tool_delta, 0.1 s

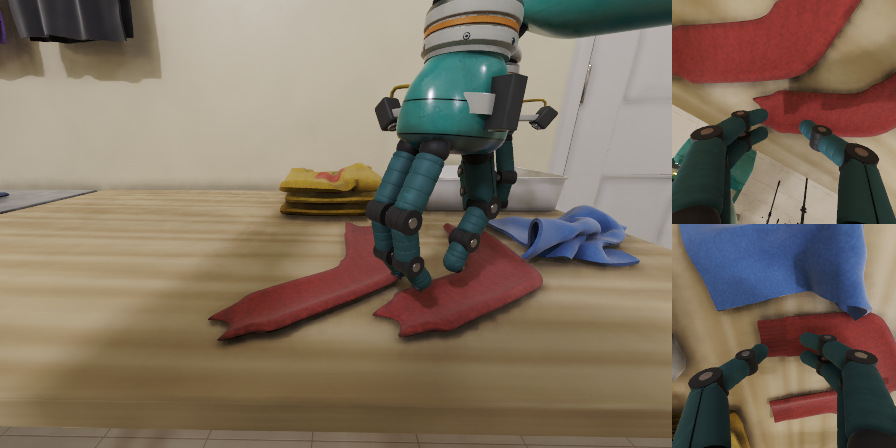R 201 95 405, -1 100 -6, -7 -6 -100, 36, tips 0 -27 145, 12 26 146, -12 26 147. L 81 99 218, -5 100 -3, 87 6 49, 35, tips 0 26 145, 12 -26 146, -12 -26 146. Base. Head 0 17. Camera 927, 0 30 96, 100 0 0

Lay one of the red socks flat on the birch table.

R500501502500500500501t500500500i500501500m500500500 L501501502500500500501t500500500i500499500m500500500 B500500500
